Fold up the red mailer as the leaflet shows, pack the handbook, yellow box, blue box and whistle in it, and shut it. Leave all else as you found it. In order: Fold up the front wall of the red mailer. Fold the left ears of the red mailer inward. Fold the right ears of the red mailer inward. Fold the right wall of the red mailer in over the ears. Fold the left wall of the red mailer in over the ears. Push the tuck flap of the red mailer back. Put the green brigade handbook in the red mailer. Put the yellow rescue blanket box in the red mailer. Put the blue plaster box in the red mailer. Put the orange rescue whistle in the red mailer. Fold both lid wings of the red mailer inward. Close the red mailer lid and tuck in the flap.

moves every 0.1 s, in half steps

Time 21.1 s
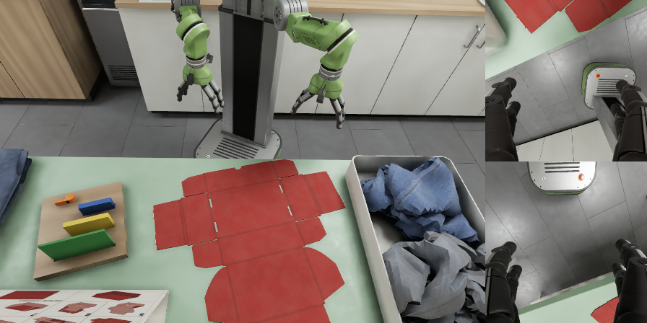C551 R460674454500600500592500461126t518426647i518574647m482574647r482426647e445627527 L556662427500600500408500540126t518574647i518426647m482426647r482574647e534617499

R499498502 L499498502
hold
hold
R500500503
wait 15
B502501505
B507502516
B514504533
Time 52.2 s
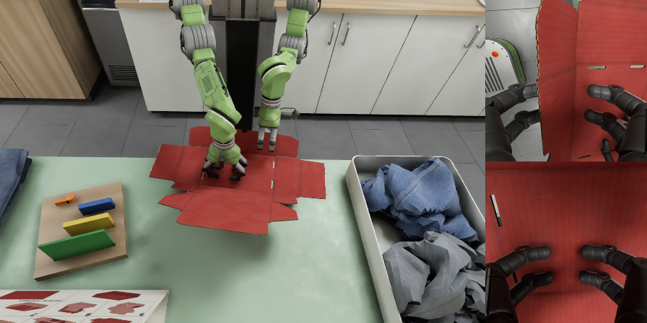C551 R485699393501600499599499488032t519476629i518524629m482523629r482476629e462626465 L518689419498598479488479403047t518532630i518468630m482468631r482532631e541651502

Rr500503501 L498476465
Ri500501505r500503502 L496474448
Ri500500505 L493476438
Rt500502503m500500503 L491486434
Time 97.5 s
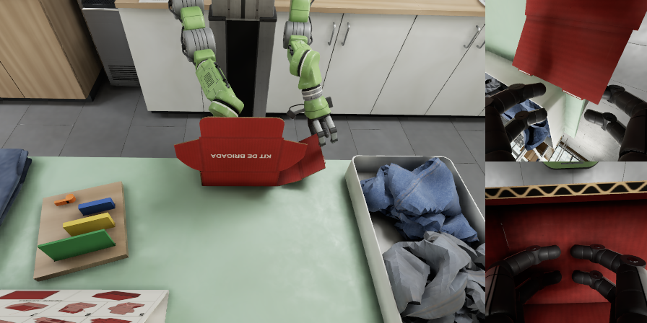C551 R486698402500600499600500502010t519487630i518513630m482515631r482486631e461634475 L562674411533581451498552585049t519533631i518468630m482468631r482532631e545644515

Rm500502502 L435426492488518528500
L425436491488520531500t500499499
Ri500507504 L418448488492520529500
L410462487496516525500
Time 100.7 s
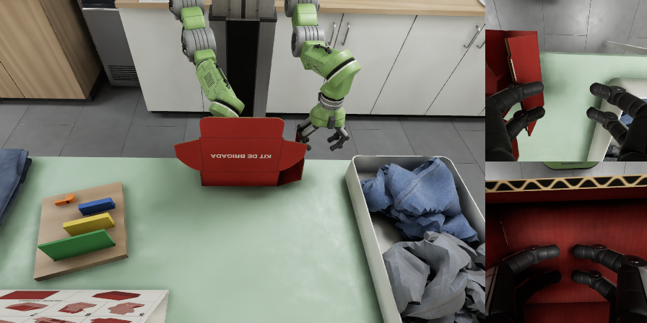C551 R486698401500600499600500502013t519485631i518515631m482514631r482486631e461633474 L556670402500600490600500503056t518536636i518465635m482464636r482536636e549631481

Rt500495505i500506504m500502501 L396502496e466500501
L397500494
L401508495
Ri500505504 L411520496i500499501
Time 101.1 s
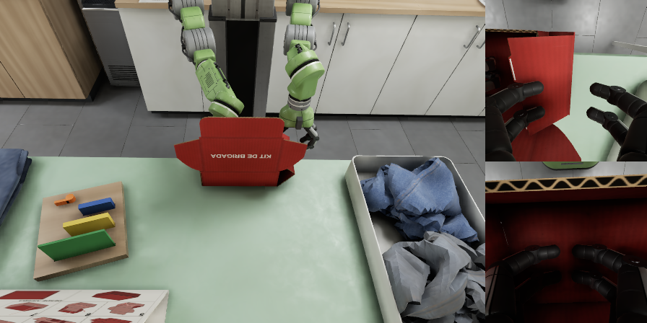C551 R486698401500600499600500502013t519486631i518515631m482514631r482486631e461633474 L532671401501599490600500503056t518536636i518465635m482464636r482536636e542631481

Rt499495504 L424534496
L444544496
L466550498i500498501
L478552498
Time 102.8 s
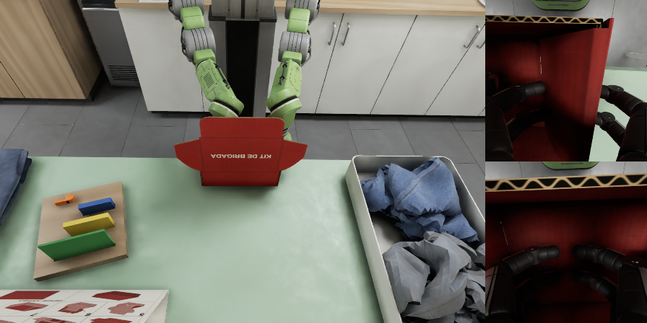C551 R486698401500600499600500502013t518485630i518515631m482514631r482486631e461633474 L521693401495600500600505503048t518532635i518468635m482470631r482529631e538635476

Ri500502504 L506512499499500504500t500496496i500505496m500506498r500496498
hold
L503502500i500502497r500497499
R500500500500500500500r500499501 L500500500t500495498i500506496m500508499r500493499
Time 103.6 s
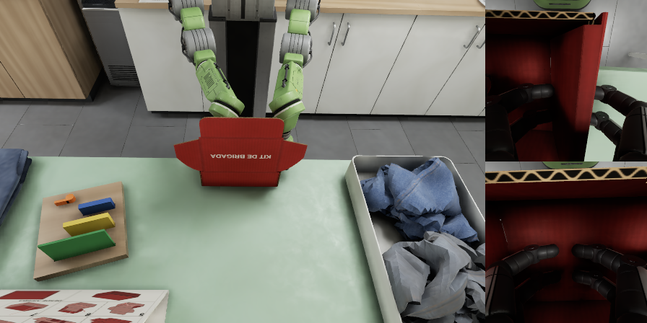C551 R487698401500600500600500502014t519484632i518514632m482515631r482486631e461633474 L522694401493600500600507503029t518523630i518479629m482479629r482522629e539636477

Ri500502501 Lt500495498i500505498m500509497r500490497
Rt499501499 Lt500494498i500506498m500509497r500489496
R496510505i500502500 Lt500494498i500507498m500509497r500488496
R491524508t500501499 L498498506t500494498m500510496r500488495
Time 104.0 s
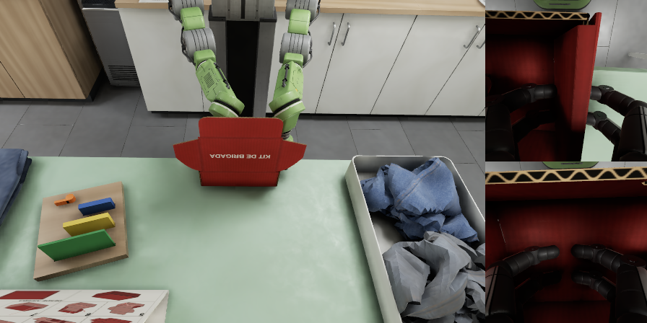C551 R487698401501600499600499502012t518485631i518514631m482514630r482486630e461633474 L522694401493600500600507503023t518520629i518482628m482482629r482520629e539636477

R488532511 L498498509500502503500i500507498m500511496r500487495
R488532511502500501500 L501502506499502507500t500494497i500508496r500486494
R491530511t500498502i500503502m500501501 L504502501498502509500t501494497i500510495m500512494r500486493
Rt500501501i500497500m500497499r500503500 L507504501500500510500m500513493r500485492
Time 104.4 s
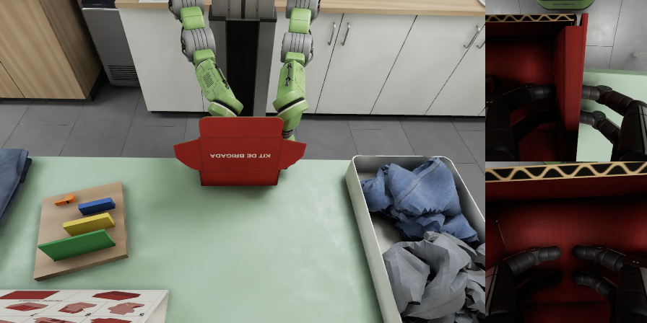C551 R486699401501600499600499502011t518487629i518515629m482514629r482487629e460633474 L522694402489599499599511503021t518518629i518482629m482482630r482518630e540636478

Rt500503499i500493498m500492497r500507497 L507502501500500513500t500494497i500512494m500514493
Rt500506498i500488496m500488495r500510495 L507500501499500514500r500486493
Ri500491497m500491497r500508497 L507498501499502514500i500511494m500513493r500486493
Rt500502502i500496500m500497500r500503500 L507496501499502514500t500496498
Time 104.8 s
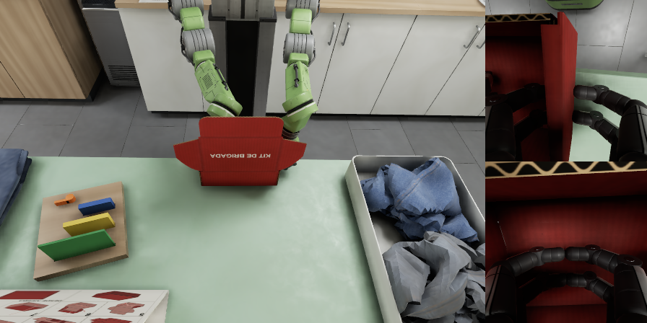C551 R485700401500600499600500502000t518492625i518506625m482506625r482493625e460634475 L523695402480598499598520503013t518515627i518486627m482487628r482515628e542637479

Rt500498504i500502503m500501503r500499503 L507496501500500516500i500510495m500511494r500486493
Rt500497504i500503504m500502503r500498503 L504494501500500516500t500497499m500511493
Rt500496504i500505504m500504503r500497503 L503492500499502514500t500498499m500510493r500488493
Rm500505504r500496504 L503492500499502514500t500497498i500509494m500511492r500487492
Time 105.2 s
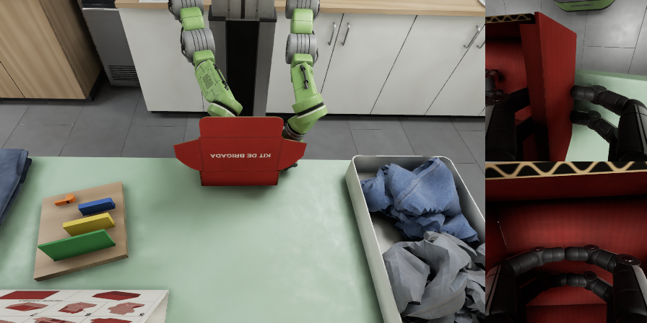C551 R485700401500600499600500502000t518492625i518506625m482506626r482493626e460634475 L523695402470595499595530503008t518512626i518488627m482489628r482513628e544637480

Rt500495505i500506505r500495504 L501492498499500514500m500512491
Rm500505504 Lt500497498i500511493m500513491r500486491
Ri500506505m500506504r500494504 Lt500496498i500512492m500514490r500485491
Ri500507505 Lr500484491
Rt500495505 Li500513491m500515489r500484490
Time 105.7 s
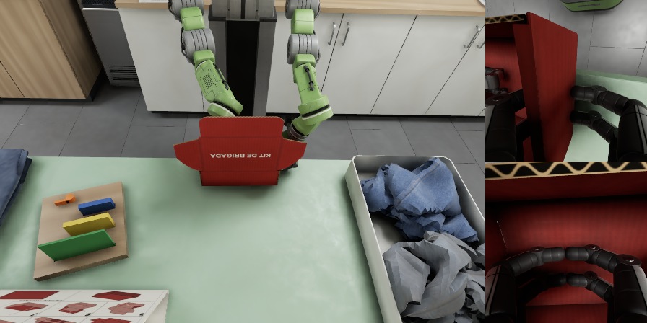C551 R485699401500600499600500502000t518492626i518507626m482508626r482492626e460634475 L523694402464593499593536503008t518512626i518488627m482489628r482513627e545637480

L501492498498502506500t500495497i500514490m500516488r500483489
L501492498498502519500
L503494500498502529500t500494497i500515489m500517487r500482489
L501498498498502532500i500516488m500518486r500481489
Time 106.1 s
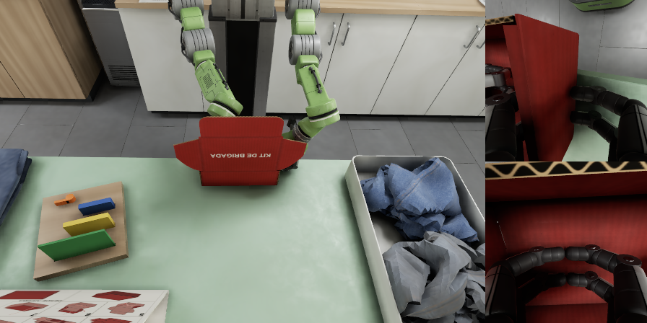C551 R486699401500600499600500502000t518492626i518507626m482508626r482492626e460634475 L523694402453588499588547503009t518511625i518487628m482488629r482513627e547638480

L501504498498502524500i500517487
L501512498499500514500i500518486m500519484r500482490
Rm500505504r500495504 L500520500t500495499m500520484
L500526500500502503500r500484493
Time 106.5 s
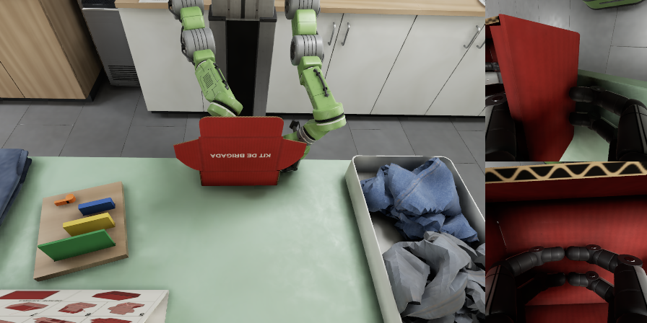C551 R486699401500600498600500502001t518491626i518508626m482509627r482491627e460633474 L523695402446584498584554502009t518510623i518486627m482487628r482512624e549638480

L500530500i500517488m500520486r500483492
L500530500
Li500518489m500520486
hold
hold
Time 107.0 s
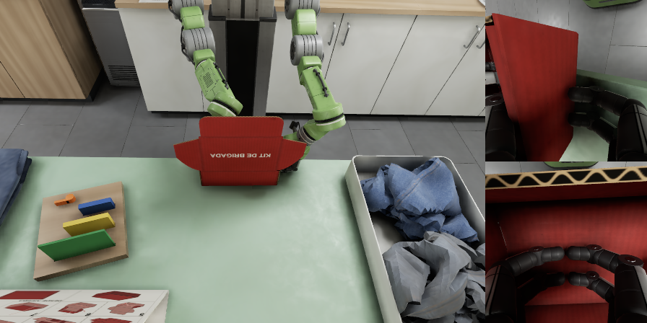C551 R486699401501600498600500502002t518491627i518509627m482510627r482491627e460633474 L523695402447585497585553502008t518509622i518485627m482486628r482511623e549639479

L498516503503500493500t500498502i500516491m500518488r500487495
L495504506503500480500t500501504i500513494m500515491r500490498
L495498506504500473500t500502504i500510495m500512493r500492498
R495524506 L495496506504500470500t500502503i500507496m500510494r500493498
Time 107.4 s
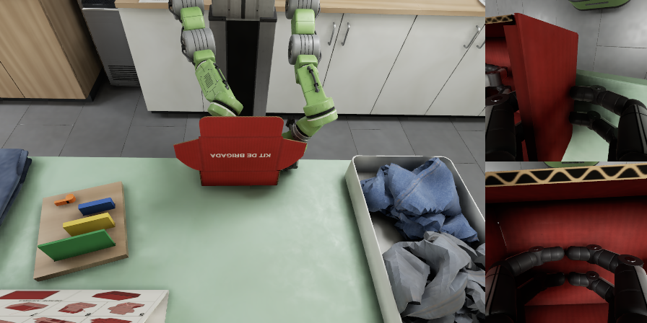C551 R486699401500600499600500502002t518491627i518508627m482510627r482490627e460634475 L523695402461592498592539504009t518511625i518487627m482488628r482512626e547638480

R495512506 L495498506502502468500i500504497m500507495r500494497
R495496506 L496498502501502470500t500501500i500502499m500505497r500494498
R495472496 L498496490501502480500t500502501i500502499m500505497r500495499
R495448483500498500500 L499496476t500502501m500504497
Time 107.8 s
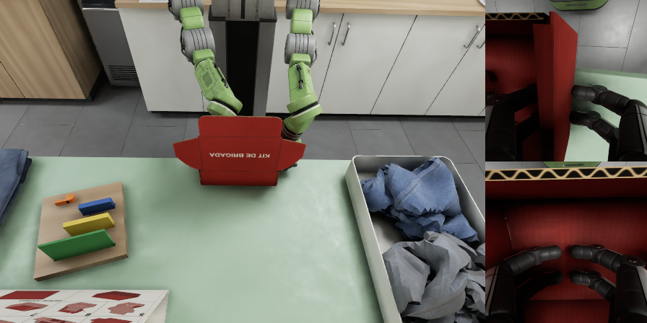C551 R485696401500600500600500502009t518487630i518512630m482513630r482487630e460633475 L523695401477597500597523503009t518513627i518488626m482489628r482512627e543637479

R498424458t500499501i500502501m500502501r500498501 L501498454t500502501i500501499
R500418439t500499500 L502500437m500504498r500496499
R502412427i500501500 L503498426500502500500m500504498r500497499
R501412429500502500500 L503498426i500499500
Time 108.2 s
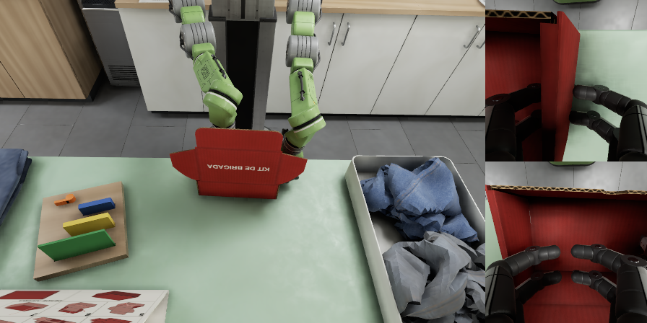C551 R485681390500600500600500503012t518486631i518514631m482514631r482486631e462622464 L524695389477597500597523503010t518515627i518488626m482488628r482512627e542631466

R501402444500502500500 L502498443t500495500i500505500m500509497r500492498
R501400467500504500500t500497500i500503500m500503500r500497500 L499498466497500500500t500494500m500510497r500491498
R499432489498506499500t500492500i500508500m500508500r500492500 L500498487
R499474502t500492500i500509500m500508500r500492500 Li500506498
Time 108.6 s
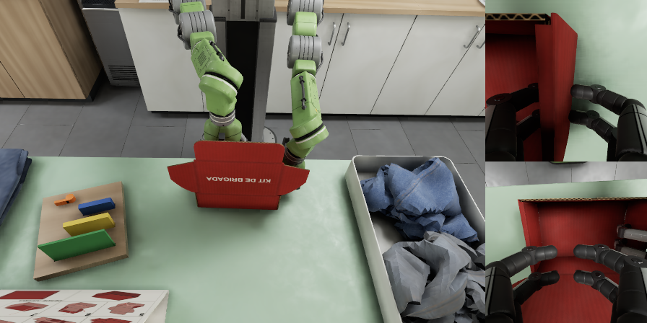C551 R485663381501600499600499500022t518481631i518518631m482519631r482481631e464610456 L524694380477597500597523502007t518512629i518489628m482489630r482511628e542626458

Ri500506500m500506500r500494500 Lt500497498i500506497m500510495r500491496
Lm500510494
R500500500t500499500 L500500500
R499494502500504500500
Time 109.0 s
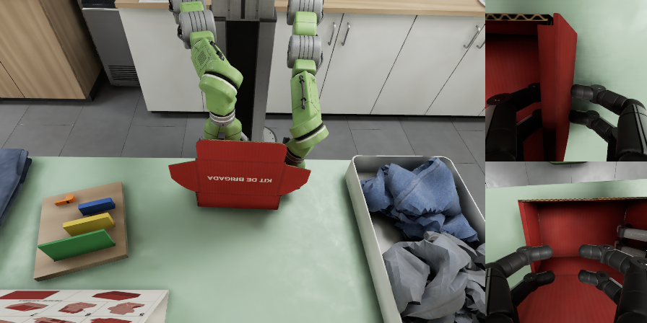C551 R485662381501600499600499499029t518477630i518523631m482523631r482477631e464610455 L524694380478597500597522502007t518512629i518489628m482489629r482511629e542626458

R499468502497528498500 L502506501
R498442503491554495500 L502512501
R498428506489570494500 L500512503500500500500
R498430506489574494500 Lm500509496
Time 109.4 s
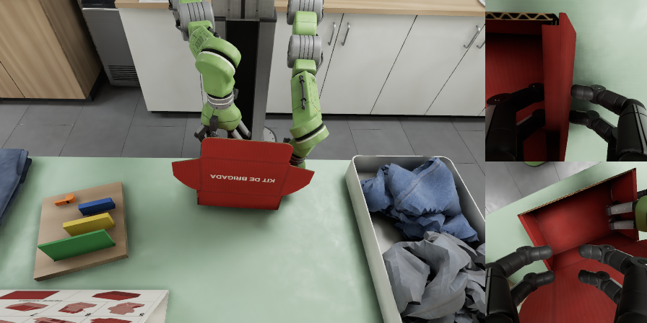C551 R485651382502600493592495461030t518477630i518523631m482523631r482477631e463605458 L524695380478597499597522502007t518512628i518489627m482489629r482511628e542626457

R499430502491576493500
R500428500489576491500
R503426493488576490500
R508422483486574489500e508474496 L500510503
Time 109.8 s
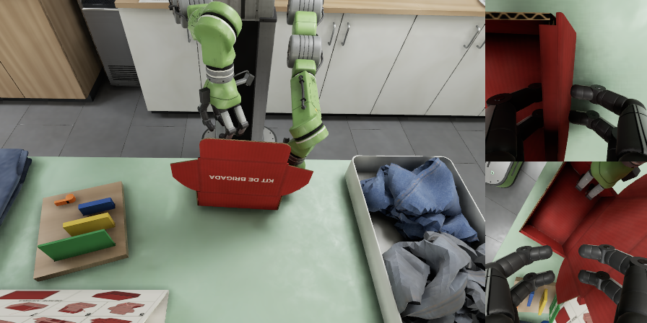C551 R485635380502598482558484420030t518477630i518523631m482523631r482477631e462598462 L524695380478598499597522502007t518512628i518489627m482489629r482511628e542626457

R516418467483574486500e512470484
R523422449483572483500e520464472
R524442419481564482500e519462454
R518470407483552486500e520480439 Le500498497
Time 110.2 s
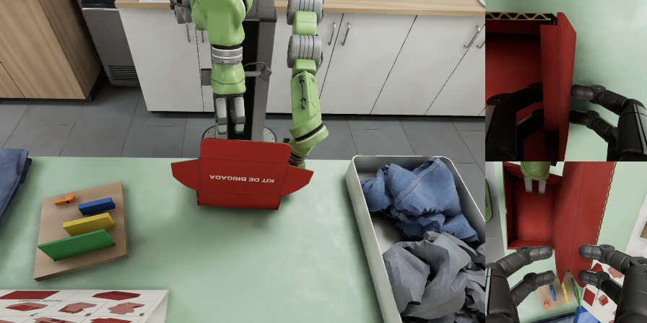C551 R489621367501595470512470405030t518477630i518523631m482523631r482477631e466591456 L524695380478597499597522502007t518512628i518489627m482489629r482511628e542626457

R508488432489532491500 Lt500498499
hold
hold
hold
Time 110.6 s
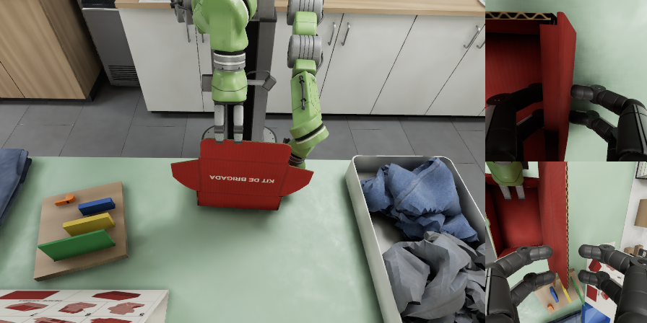C551 R490620361501594466502466406030t518477630i518523631m482523631r482477631e467589450 L524695380478597499597522502007t518512628i518489627m482489629r482511628e542626457

hold
hold
R500502500
hold
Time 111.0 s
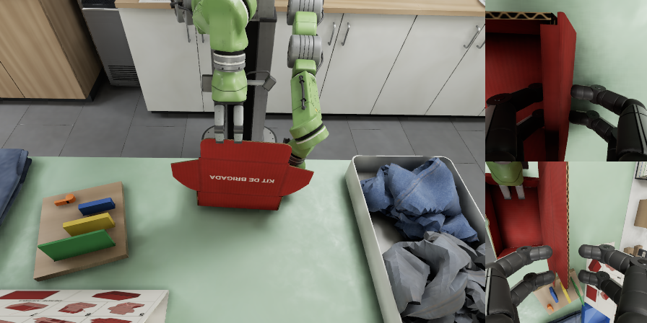C551 R490621361501594466502466406030t518477630i518523631m482523631r482477631e467589451 L524695380478597499597522502007t518512628i518489627m482489629r482511628e542626457

hold
hold
R499522492497504500500 Le501486496
R497542485497506500500t500504500i500497500m500497500r500503500
R497544488t500506500i500495500m500495500r500505500 Lr500491496
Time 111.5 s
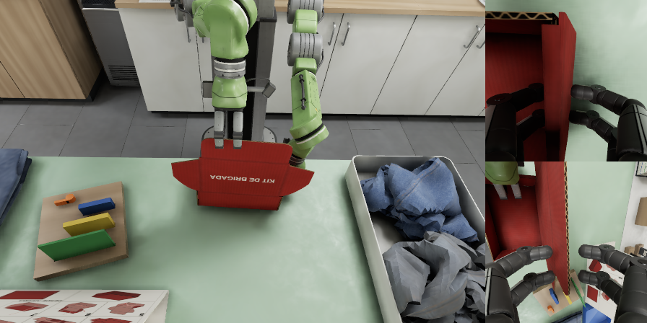C551 R490625359500594465500465406028t518478631i518522631m482522631r482478631e467591450 L524695380478597499597522502007t518512628i518489627m482489629r482511628e542624457

R498534493i500495500m500495500r500505500
R498518499t500503500i500495500m500495500r500505500
Rt500502500i500495500m500495500r500505500
R502498501t500502500i500495500m500495500r500505500
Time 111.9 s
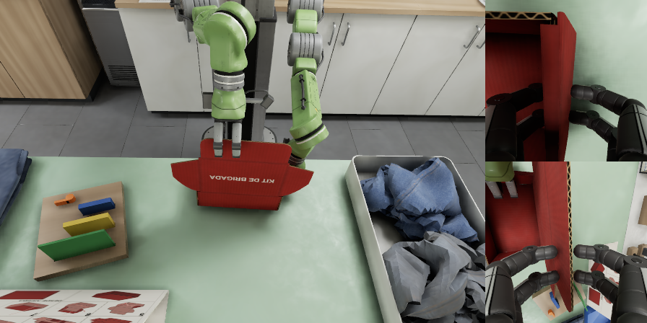C551 R490629358500594465500465406018t518483631i518517631m482517631r482483631e467594450 L524695380478598499597522502007t518512628i518489627m482489629r482511628e542624457

Rt500503500i500495500m500495500r500505500
Rt500503500i500495500m500495500r500505500
Rt500504500i500495500m500495500r500505500
Rt500504500i500495500m500495500r500505500
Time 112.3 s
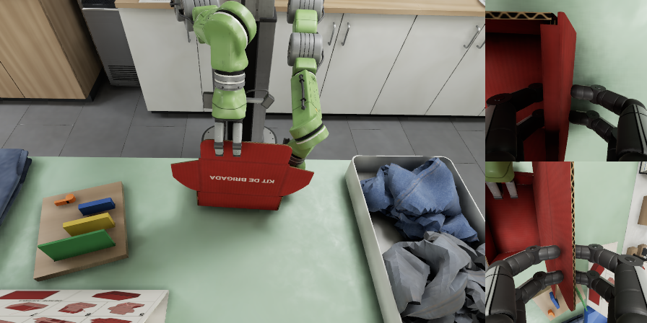C551 R490629358500594465500465406007t518487631i518510631m482510631r482489631e467594450 L524695380478597499597522502007t518512628i518489627m482489629r482511628e542624457

R499500502t500504500i500495500m500495500r500505500
R499504504493500499500t500504500i500500499m500500499r500501499
R499506507484500500500t500504500m500500499
R502508514477500500500t500501499i500495497m500495497r500505497
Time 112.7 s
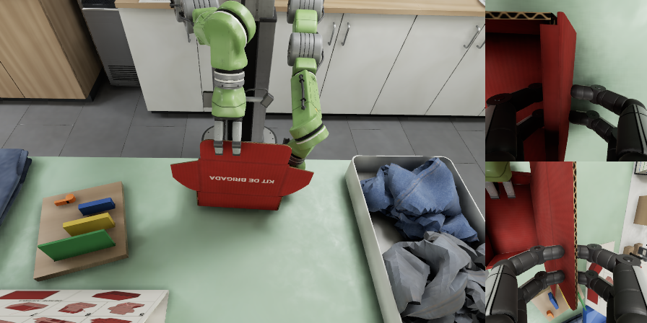C551 R490629359500592460499460408003t518491631i518510631m482510631r482491631e467597453 L524695380478598499597522502007t518512628i518489627m482489629r482511628e542624457

R502508520473500499500t500505496i500486492m500486492r500512493 Lt500498500
R500510526469500501500t500510492i500479486m500479486r500518488
R502512530469500501500t500512492i500478486m500478485r500520487
R502516530469500501500
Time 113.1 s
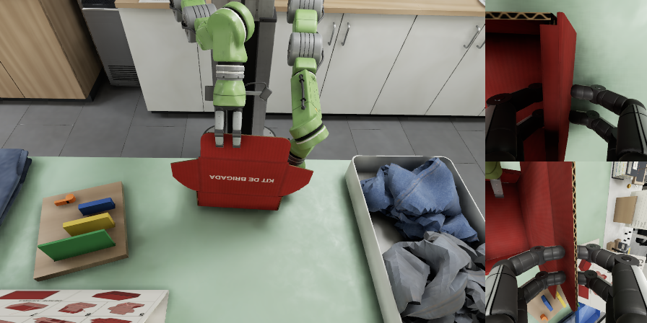C551 R490630363500582442499442418000t518492630i518508630m482508631r482492630e465611465 L524695380478597499597522502007t518512628i518489627m482489629r482511628e542624457

R502522530469500501500r500520487
R502528527472500500500i500480487
R503532525474500500500
R504536521477500500500
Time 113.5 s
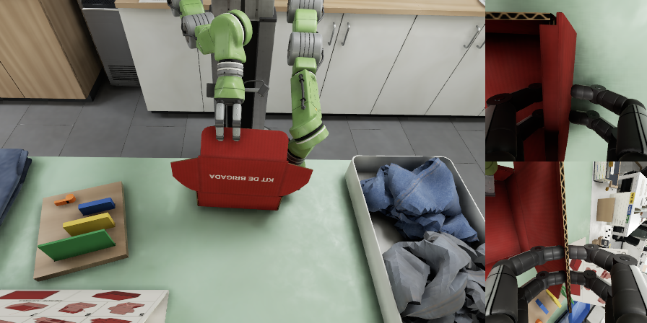C551 R489632368500570429500429430000t518492630i518506629m482507630r482492630e462623478 L524695380478598499597522502007t518512628i518489627m482489629r482511628e542624456

R505542519479502501500
R506546515482502501500i500483489m500481487
R508552512484500500500i500482488m500480487
R509554507484500500500
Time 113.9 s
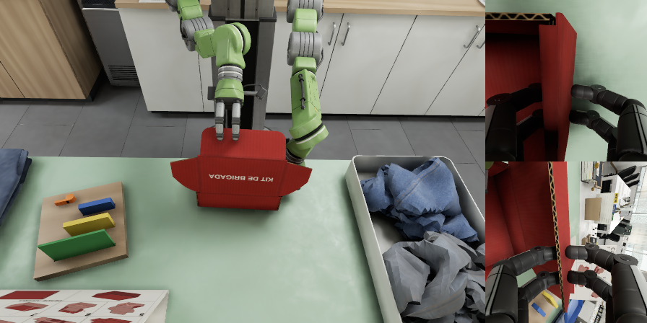C551 R489637372500556417500417444000t518491630i518507629m482508630r482493631e459631487 L524695380478598499598522502007t518512628i518489627m482489629r482511628e542624456

R507554503487500500500
R508550499488500498500
R510546498491500498500
R510536500496500499500
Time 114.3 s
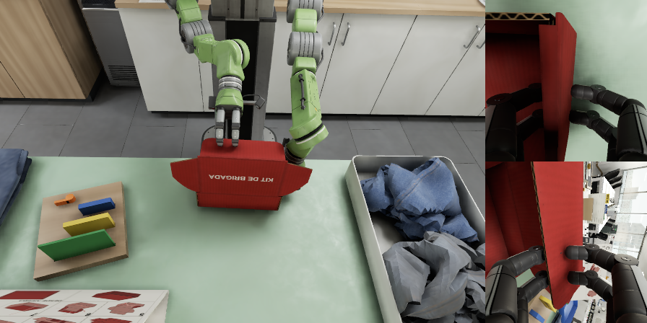C551 R488642372499547412500412453002t518489633i518507628m482509629r482491633e457637493 L524695380478598499598522502007t518512628i518489627m482489629r482511628e542624456

R512524502t500512491i500486492m500484491r500517487
R512508502507500498500t500505497i500495498m500494498r500507496
R512494502514500498500t500500499i500500501m500500501r500501500
R508482499520500498500t500499499i500501501m500500501r500500499 Lr500490495
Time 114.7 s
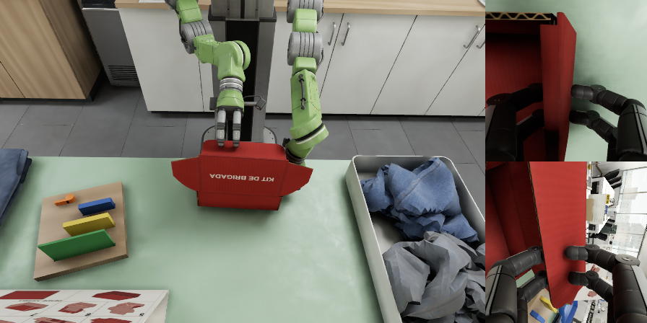C551 R489642372499548412500412452004t518487634i518507628m482510628r482490634e457636492 L524695380478598499598522502007t518512628i518489627m482489629r482511628e542624456

R505474497524500499500t500499499i500502501m500501501r500499499
R502470497527500498500t500498499i500503500m500502501r500498499 Lt500498499
R500464497528500500500t500495499i500506500m500506500r500493499
R501462506528500500500t500491499i500513501m500511501r500489498
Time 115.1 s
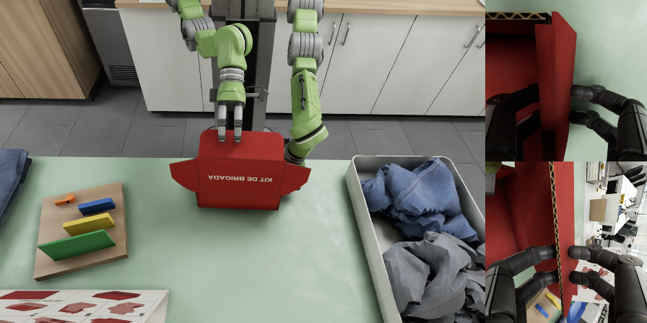C551 R490637371500563422500422437010t518484632i518511629m482512629r482487633e460629484 L524695380478598499597522502007t518512628i518489627m482489629r482511628e542624457

R502460517526500500500t500491500i500514501m500512501r500488498 Lr500491496
R500460536523500500500t500494500i500510502r500492499
R499460546520500501500t500498499
R500474536513500500500
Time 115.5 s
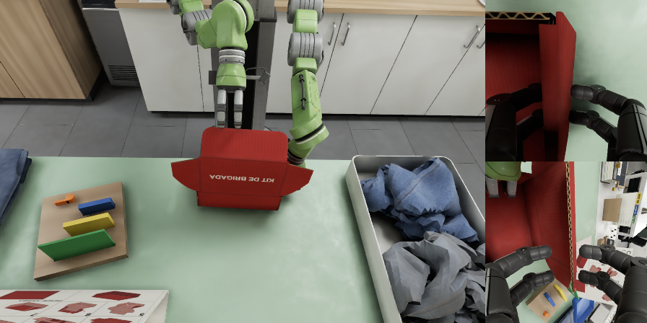C551 R490629378500575433500433425031t518476632i518523630m482523630r482476631e462620481 L524695380478597499597522502007t518512628i518489627m482489629r482511628e542624457

hold
hold
hold
R453516511510500500500t500503500i500497500m500497500r500503500 L501508506501502498500i500504499m500507497r500493497
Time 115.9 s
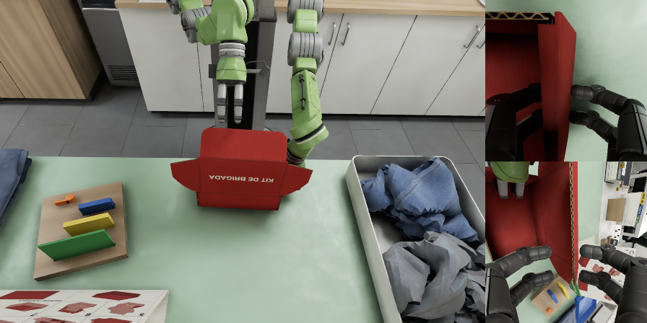C551 R490628380500576435500435424032t518476631i518524631m482524630r482476631e462619481 L524695380478598499597522502007t518512628i518489627m482489629r482511628e542624457

R406532522520500501500t500504499i500497499m500497499r500503498 L502504507501504496500t500499500i500502500m500503499r500497499
R379540526526500500500t500507497i500493497m500493497r500508496 L501500506500504490500t500501500i500499500m500499500r500501500
R379540526526500500500t500501499i500498499m500499499r500502499 L498496506500502484500t500502500r500501500
R381540527526500500500t500502499i500495498m500495498r500505498 L499490507498500480500t500503500i500498500m500498500r500502500
